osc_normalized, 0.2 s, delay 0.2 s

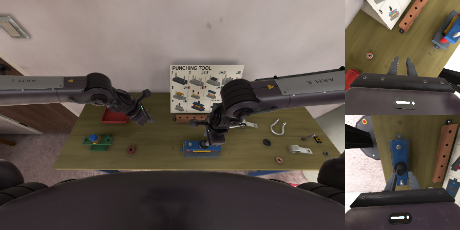R 317 -159 155, 2 0 -100, 100 2 2, 33. L 428 110 153, 21 -37 -90, -87 -49 0, 22. Base. Head 0 57. Camera 126 0 652, 54 0 -84, 0 -100 0

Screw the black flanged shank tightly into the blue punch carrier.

[0.198, -0.214, 0.060, -0.009, -0.097, 0.000, 0.13, 0.000, 0.000, 0.000, 0.000, 0.000, 0.000, 0.61, 0.000, 0.000, 0.000, 0.000, 0.000]
